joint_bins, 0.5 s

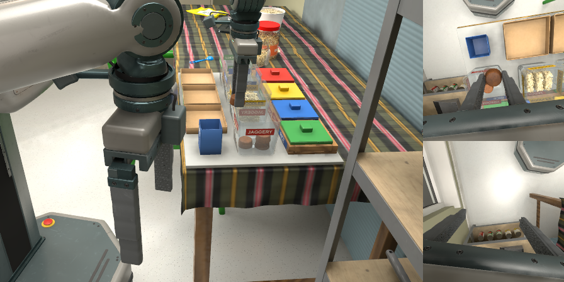R joints 117 65 -103 103 -77 98 -143, 548 -442 244, 0 0 -100, 0 100 0, 128. L joints 106 30 -105 100 -77 81 -97, 605 132 153, -1 0 -100, -27 96 0, 40. Torso joints 597. Base. Camera 682 -825 607, -12 84 -52, 98 17 4

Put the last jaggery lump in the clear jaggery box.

128 128 128 128 128 128 128 255 126 123 129 117 128 129 123 74 128 128 128 128
